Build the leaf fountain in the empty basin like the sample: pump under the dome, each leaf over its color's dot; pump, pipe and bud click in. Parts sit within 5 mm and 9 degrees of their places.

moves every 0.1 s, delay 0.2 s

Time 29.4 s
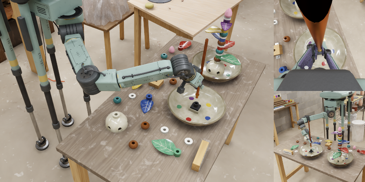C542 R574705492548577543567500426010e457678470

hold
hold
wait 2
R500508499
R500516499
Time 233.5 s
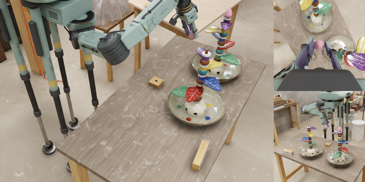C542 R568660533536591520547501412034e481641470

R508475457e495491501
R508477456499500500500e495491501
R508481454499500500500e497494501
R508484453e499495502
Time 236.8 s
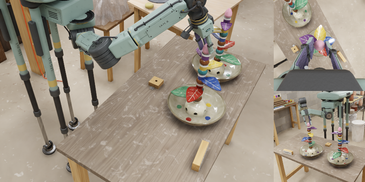C542 R573652492537591519546500411034e474643466

R502502500
R501500500
R500498500
hold
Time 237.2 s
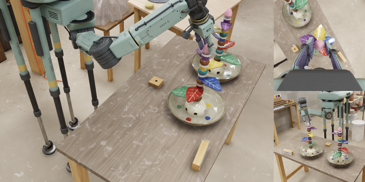C542 R574652491536591519546500411034e475643467

hold
hold
R500500500
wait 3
R500500500500500500519
hold
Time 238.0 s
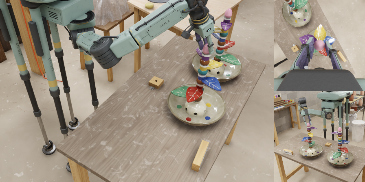C542 R574652491536591519546500411034e475643467

hold
hold
hold
hold
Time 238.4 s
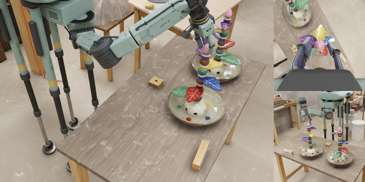C542 R574652492536591519546500411053e475643467

R498497499
R495489497
R488483494
R477484489
R467487484
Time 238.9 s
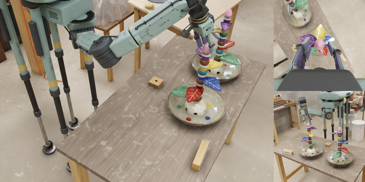C542 R572649491536591519546500411054e474641467

R462489480e468499489
R463490480e468498491
R467491483
R474493487
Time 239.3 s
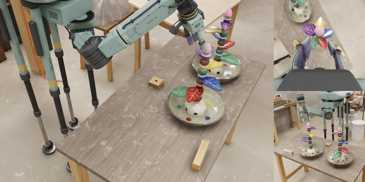C542 R557643483537591518545500411054e461641462

R482496491
R489497494
hold
hold
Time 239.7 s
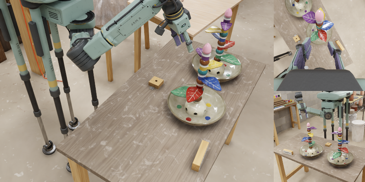C542 R547640478537591519545500411053e455641461

R500501500
hold
hold
hold
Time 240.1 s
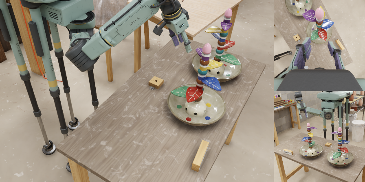C542 R546640478536591519546500411054e454641461

hold
hold
hold
hold
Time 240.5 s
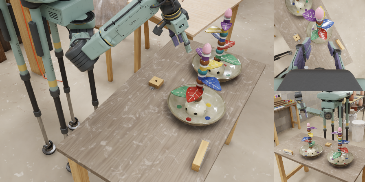C542 R546640478536591519546500411054e454641461

hold
hold
hold
hold
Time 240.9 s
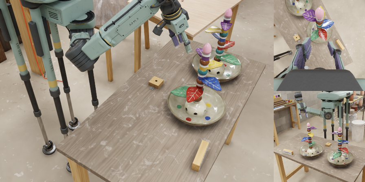C542 R546640478536591519546500411054e454641461

done
